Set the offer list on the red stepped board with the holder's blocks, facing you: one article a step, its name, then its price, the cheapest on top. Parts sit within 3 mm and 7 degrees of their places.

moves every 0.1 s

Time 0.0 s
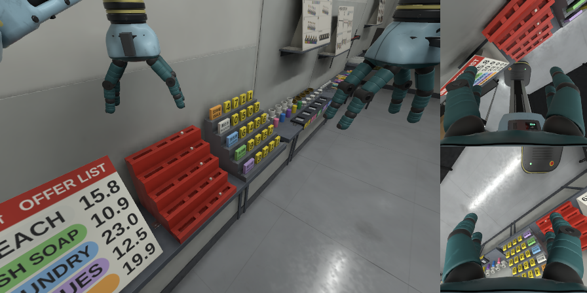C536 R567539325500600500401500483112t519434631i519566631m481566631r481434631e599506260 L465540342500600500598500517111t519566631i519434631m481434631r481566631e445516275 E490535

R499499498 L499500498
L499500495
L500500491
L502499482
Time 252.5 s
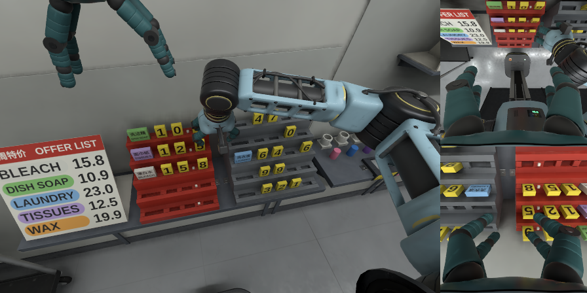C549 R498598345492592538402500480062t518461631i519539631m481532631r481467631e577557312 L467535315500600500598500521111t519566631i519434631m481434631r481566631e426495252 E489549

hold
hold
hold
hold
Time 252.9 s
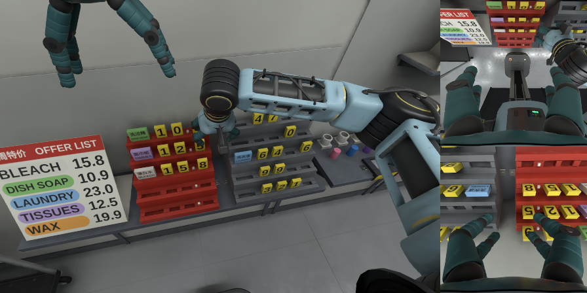C549 R498598345492592538402500480062t518461631i519539631m481532631r481467631e577557312 L467535315500600500598500521111t519566631i519434631m481434631r481566631e425495252 E489549

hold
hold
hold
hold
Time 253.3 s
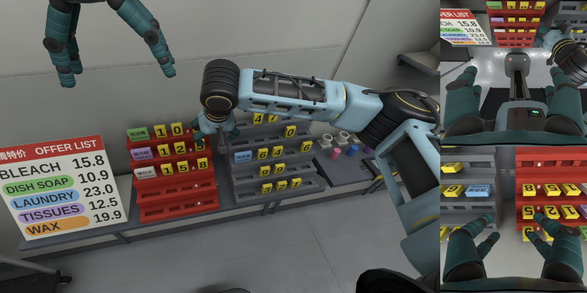C549 R498598345492592538402500480062t518461631i519539631m481532631r481467631e577557312 L467535315500600500598500521111t519566631i519434631m481434631r481566631e425495252 E489549

hold
hold
hold
B500500495
B500500485
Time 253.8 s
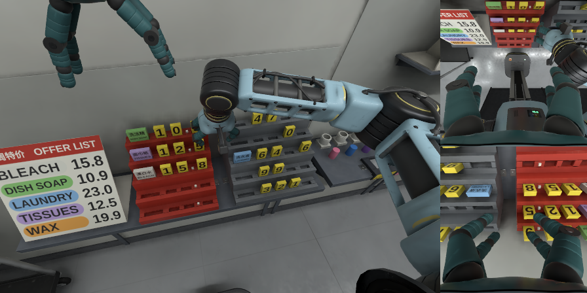C549 R498598345492592538402500480062t518461631i519539631m481532631r481467631e577557312 L467535315500600500598500521111t519566631i519434631m481434631r481566631e426495252 E489549

B500500474
B500500465
B500500456
B500500447
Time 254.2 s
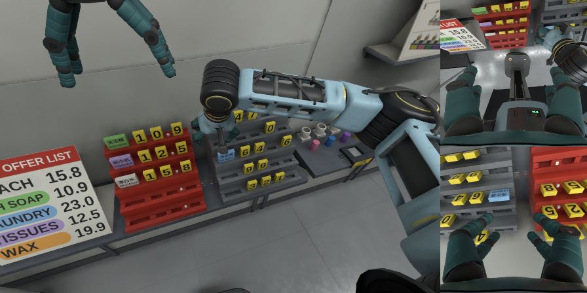C549 R498598345492592538402500480062t518461631i519539631m481532631r481467631e575557313 L467535315500600500598500521111t519566631i519434631m481434631r481566631e425495251 E489549

B500500439
B500500433
B500500428
B500500424
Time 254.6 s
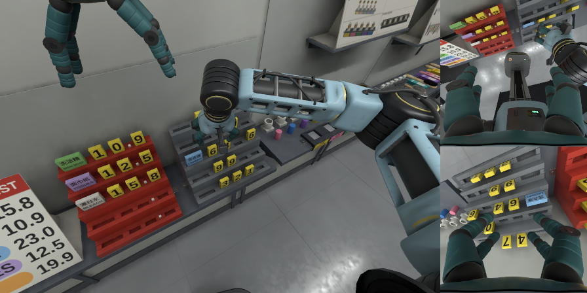C549 R498598345492592538402500480062t518461631i519539631m481532631r481467631e574557314 L467535315500600500598500521111t519566631i519434631m481434631r481566631e425495250 E489549

B500500421
B500500420
B500500421
B500500423
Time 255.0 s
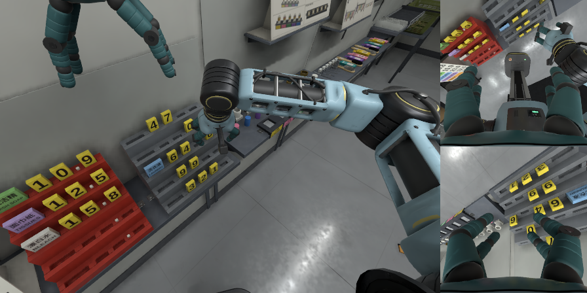C549 R498598345492592538402500480062t518461631i519539631m481532631r481467631e574557314 L467535315500600500598500521111t519566631i519434631m481434631r481566631e424495250 E489549

B500500426
B500500430
B500500436
B500500444
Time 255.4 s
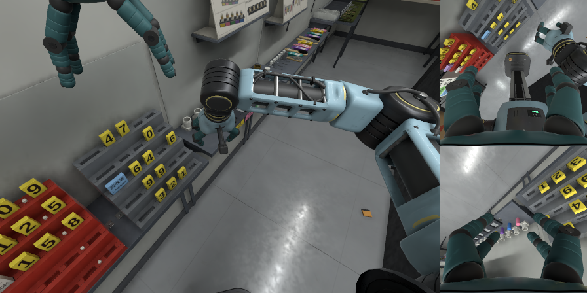C549 R498598345492592538402500480062t518461631i519539631m481532631r481467631e575557313 L467535315500600500598500521111t519566631i519434631m481434631r481566631e425495250 E489549

B500500452
B500500461
B500500470
B500500481
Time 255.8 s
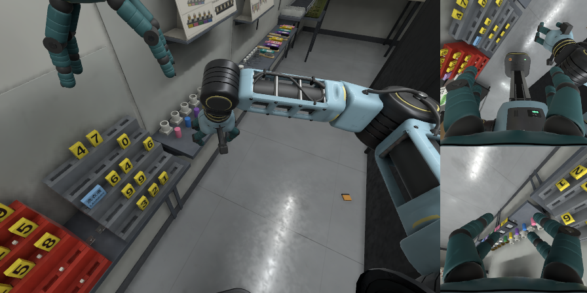C549 R498598345492592538402500480062t518461631i519539631m481532631r481467631e576557312 L467535315500600500598500521111t519566631i519434631m481434631r481566631e425495252 E489549

B500500491
hold
hold
hold
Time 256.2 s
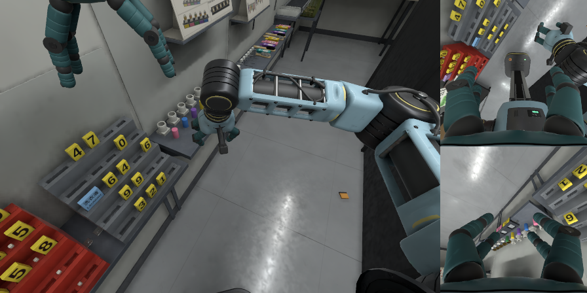C549 R498598345492592538402500480062t518461631i519539631m481532631r481467631e577557312 L467535315500600500598500521111t519566631i519434631m481434631r481566631e426495252 E489549

hold
hold
B501499500
B503497500
B507493500
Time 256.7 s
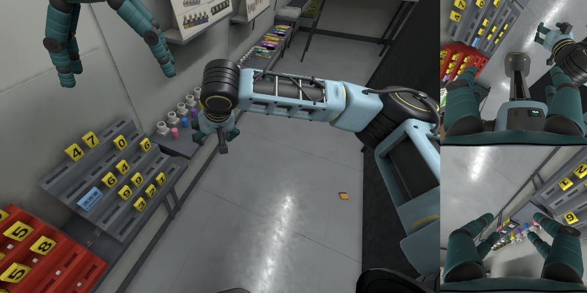C549 R498598345492592539402500480062t518461631i519539631m481532631r481467631e577557312 L467535315500600500598500521111t519566631i519434631m481434631r481566631e426495252 E489549

B511489500
B515485500
B520481500
B524477500
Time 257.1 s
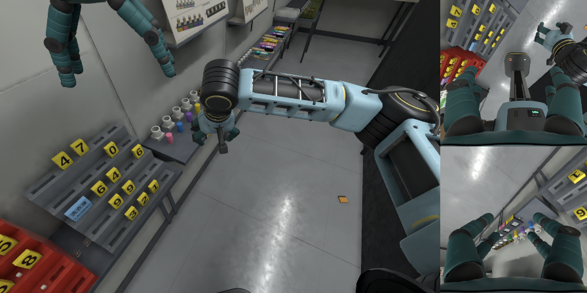C549 R498598345492592538402500480062t518461631i519539631m481532631r481467631e576557311 L467535316500600500598500521111t519566631i519434631m481434631r481566631e425496252 E489549

B527473499
B530470499
B534467500
B537464500
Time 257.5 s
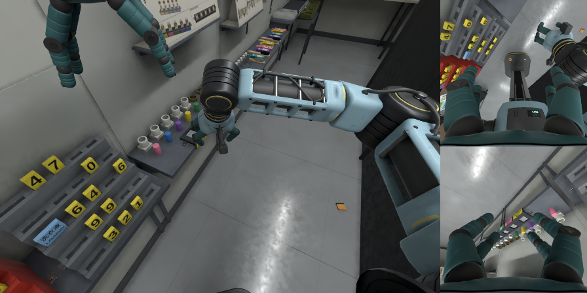C549 R498598345492592539402500480062t518461631i519539631m481532631r481467631e576557310 L467535315500600500598500521111t519566631i519434631m481434631r481566631e424495251 E489549

B540461500
B543458500
B545456499
B547454499
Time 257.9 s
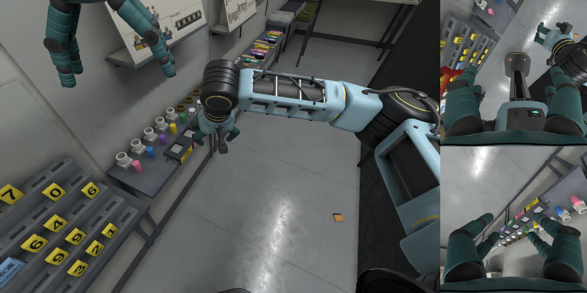C549 R498599345492592538402500480062t518461631i519539631m481532631r481467631e575557309 L467535315500600500598500521111t519566631i519434631m481434631r481566631e424495249 E489549

B549452500
B550450500
B551450499
B552449499
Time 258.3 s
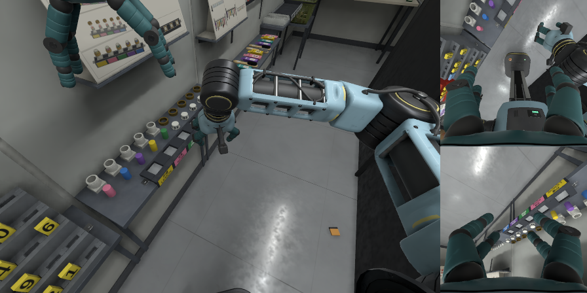C549 R498598345492592538402500480062t518461631i519539631m481532631r481467631e575557308 L467535315500600500598500521111t519566631i519434631m481434631r481566631e423495249 E489549

B553449500
B553449500
B552449499
B551449499
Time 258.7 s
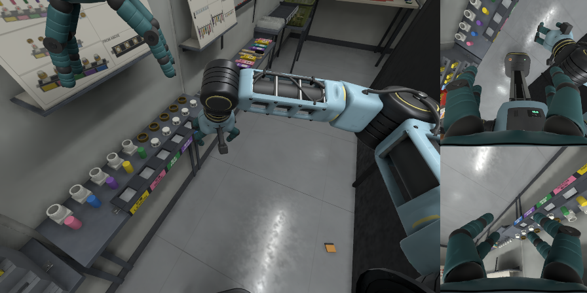C549 R498599345492592538402500480062t518461631i519539631m481532631r481467631e575557308 L467535315500600500598500521111t519566631i519434631m481434631r481566631e423495249 E489549

B551450500
B550452500
B548453500
B545455499
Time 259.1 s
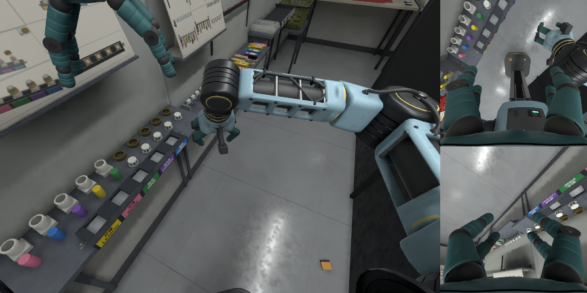C549 R498599344492592538402500480062t518461631i519539631m481532631r481467631e575557308 L467535315500600500598500521111t519566631i519434631m481434631r481566631e423495249 E489549

B543457499
B541460500
B539463500
B535465500
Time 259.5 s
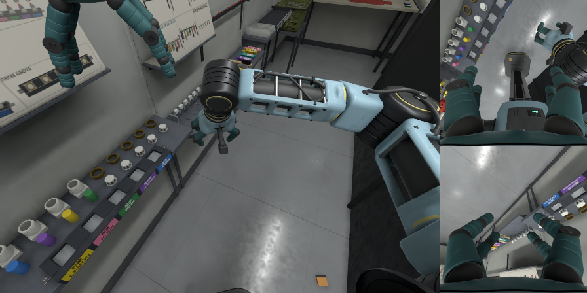C549 R498598344492592538402500480062t518461631i519539631m481532631r481467631e575557309 L467535315500600500598500521111t519566631i519434631m481434631r481566631e424495249 E489549

B532468500
B529472500
B525476499
B521480500
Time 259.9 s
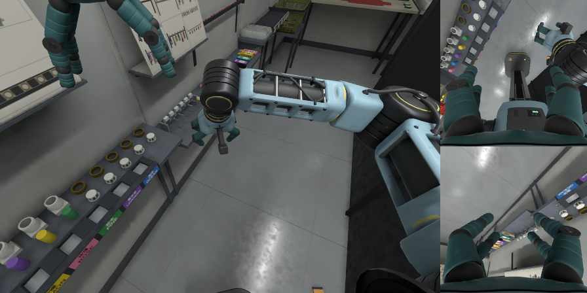C549 R498599344492592538402500480062t518461631i519539631m481532631r481467631e576557310 L467535315500600500598500521111t519566631i519434631m481434631r481566631e424495250 E489549

B517483500
B513487500
B509491500
B504496500
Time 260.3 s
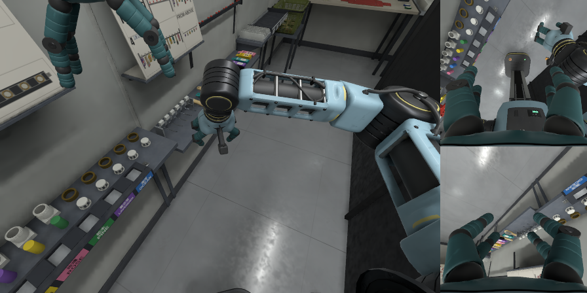C549 R498599344492592538402500480062t518461631i519539631m481532631r481467631e576557311 L467535315500600500598500521111t519566631i519434631m481434631r481566631e425495251 E489549

hold
hold
hold
hold
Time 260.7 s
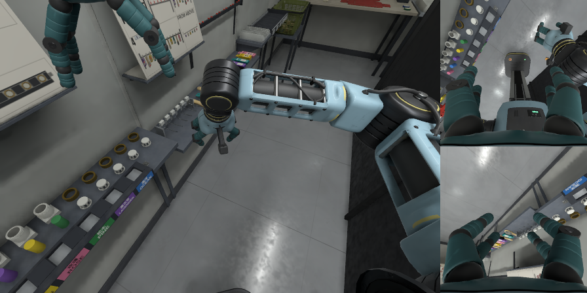C549 R498598345492592539402500480062t518461631i519539631m481532631r481467631e577557312 L467534315500600500598500521111t519566631i519434631m481434631r481566631e426495253 E489549

hold
hold
hold
hold
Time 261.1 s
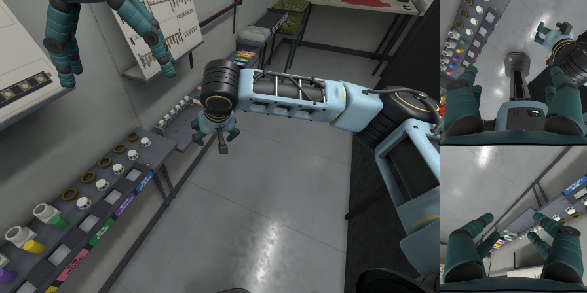C549 R498599345492592538402500480062t518461631i519539631m481532631r481467631e577557312 L467535315500600500598500521111t519566631i519434631m481434631r481566631e425495252 E489549

hold
R500501499 L500502499
R500505499e499506500 L500505499e501506502
R500510499e499511500 L500510499e501511502
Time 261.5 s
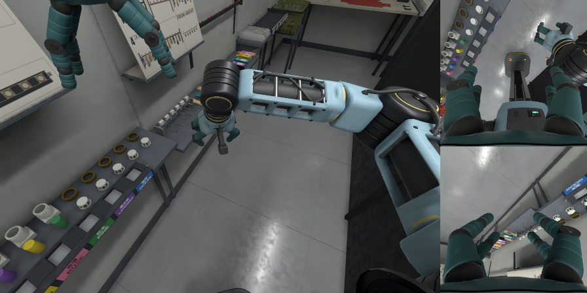C549 R498599345492592538402500480062t518461631i519539631m481532631r481467631e577557312 L467535315500600500598500521111t519566631i519434631m481434631r481566631e425495252 E489549

R500515499e499516500 L500515498e501517502
R500519499e499521500 L500519498e501522502
R500524499e499525500 L500524498e501526502
R500529499e500529500 L500529499e500529502
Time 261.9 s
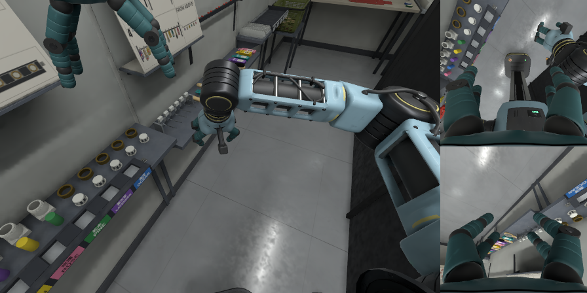C549 R498599345492592538402500480062t518461631i519539631m481532631r481467631e577556312 L467535315500600500598500521111t519566631i519434631m481434631r481566631e425494252 E489549

R500533499e500531500 L500533499e499530502
R500534499e500532500 L500534499e499530502
R500531499e500530500 L500532499e499529501
R500528499e500529500 L500529499e500528501
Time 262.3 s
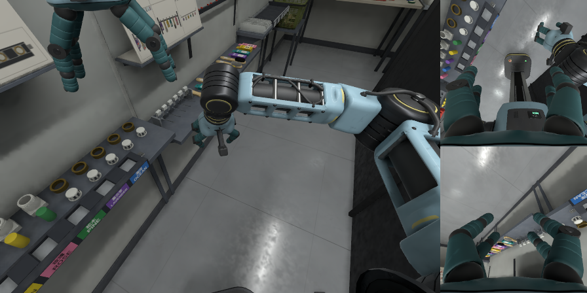C549 R498600345492592538402500480062t518461631i519539631m481532631r481467631e577558312 L467536315500600500598500521111t519566631i519434631m481434631r481566631e425496252 E489549

R500527499e500528500 L500527498e500528501
R500526499e499527500 L500526498e500528501
R500527499e499528500 L500527498e500528502
R500526499e499527500 L500526499e501528502
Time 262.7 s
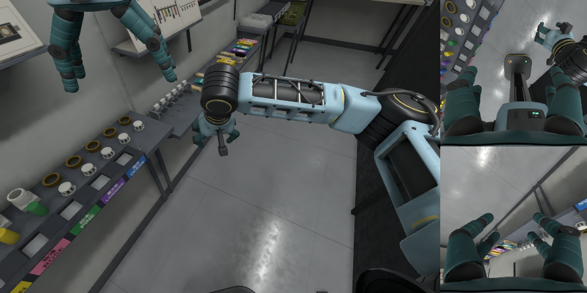C549 R498600345492592538402500480062t518461631i519539631m481532631r481467631e577557312 L467536315500600500598500521111t519566631i519434631m481434631r481566631e425494252 E489549

R500526499e499527500 L500526499e501528502
R500527499e499528500 L500527499e501528502
R500527499e499528500 L500527499e500528501
R500526499e499528500 L500527499e500528501
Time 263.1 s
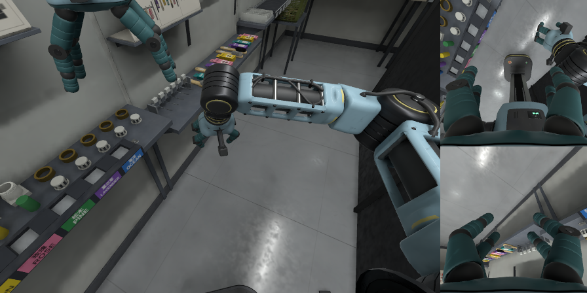C549 R498600345492592538402500480062t518461631i519539631m481532631r481467631e577557312 L467536315500600500598500521111t519566631i519434631m481434631r481566631e425495252 E489549

R500526499e499527500 L500526499e500528501
R500526499e499527500 L500526498e501528501
R500528499e500528500 L500528498e500529501
R500527499e500528500 L500528498e501529501
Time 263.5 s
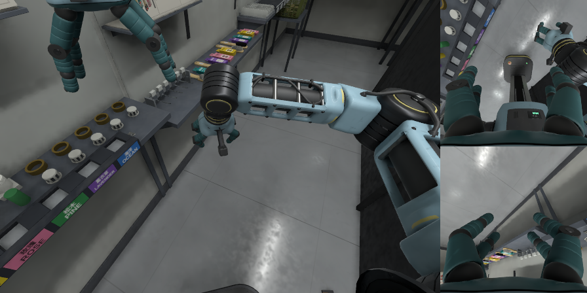C549 R498600345492592538402500480062t518461631i519539631m481532631r481467631e577557312 L467536315500600500598500521111t519566631i519434631m481434631r481566631e425494252 E489549

R500528499e500529500 L500529499e500530502
R500527499e499529500 L500527499e501529502
R500528499e499529500 L500528499e500529502
R500527499e499528500 L500526499e501528501
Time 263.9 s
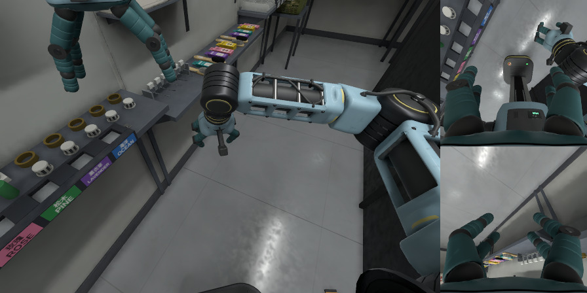C549 R498600345492592538402500480062t518461631i519539631m481532631r481467631e577557312 L467536315500600500598500521111t519566631i519434631m481434631r481566631e425494253 E489549

R500527499e500528500 L500527499e501528501
R500527499e500528500 L499527499e501528501
R500527499e500528500 L500527499e500529501
R500528499e500528500 L500528499e500529502
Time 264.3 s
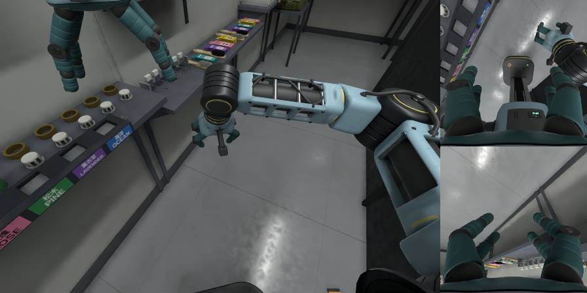C549 R498600345492592538402500480062t518461631i519539631m481532631r481467631e577557312 L467536315500600500598500521111t519566631i519434631m481434631r481566631e425494253 E489549

R500527499e499528500 L500527499e500529502
R500526499e499528500 L500527498e500528501
R500526499e499528500 L500527498e500528501
R500526499e499527500 L500527498e501528501
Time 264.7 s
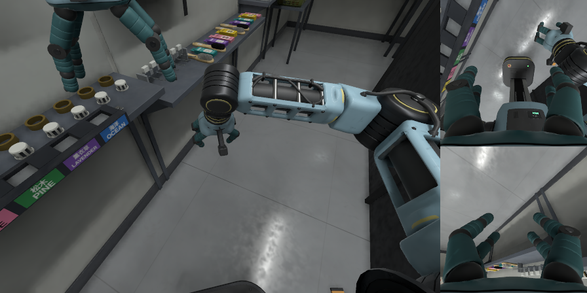C549 R498600345492592538402500480062t518461631i519539631m481532631r481467631e577557312 L467536315500600500598500521111t519566631i519434631m481434631r481566631e425494253 E489549

R500527499e500528500 L500527499e501529501
R500526499e499528500 L500526499e502529501
R500523499e499527500 L500523499e503529501
R500518499e499522500 L500519499e502525501
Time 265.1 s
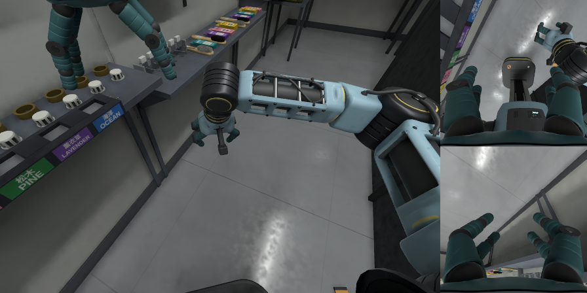C549 R498599345492592538402500480062t518461631i519539631m481532631r481467631e577556312 L467535315500600500598500521111t519566631i519434631m481434631r481566631e425494252 E489549

R500513499e499516500 L500514499e502518502
R500509499 Le501511502
hold
L500502499
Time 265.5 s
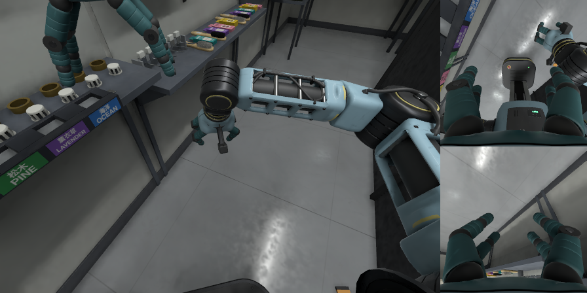C549 R498598345492592538402500480062t518461631i519539631m481532631r481467631e577557312 L467534315500600500598500521111t519566631i519434631m481434631r481566631e426495253 E489549

hold
R500500499
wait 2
R500501499 L500501499
R500503499e500504500 L500503499e500504501
R500507499e500508500 L500507499e500508501
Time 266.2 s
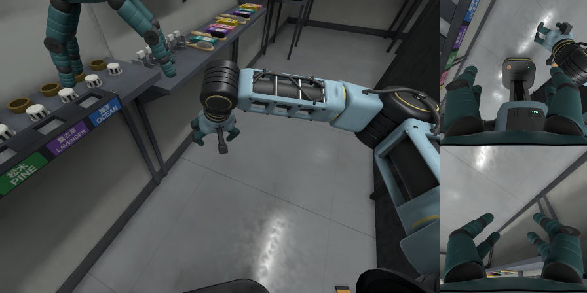C549 R498599345492592538402500480062t518461631i519539631m481532631r481467631e577557312 L467535315500600500598500521111t519566631i519434631m481434631r481566631e426495253 E489549

R500512499e500513500 L500512499e501513501
R500517499e500518500 L500517499e501518501
R500522499e500523500 L500522499e500523501
R500527499e500527500 L500527498e499526501
